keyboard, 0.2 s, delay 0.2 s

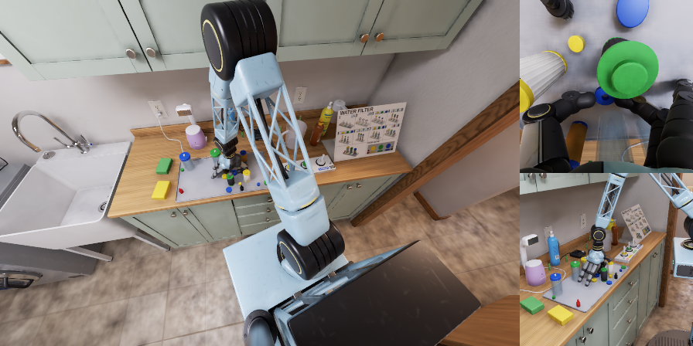R -152 819 592, -1 99 10, -100 0 -3, 29, tips 0 -29 158, 30 116 164, 0 23 160, -30 112 167. Camera 1733, 0 81 58, 100 0 0

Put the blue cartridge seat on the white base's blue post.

> r10 x15 index 0 -3 2
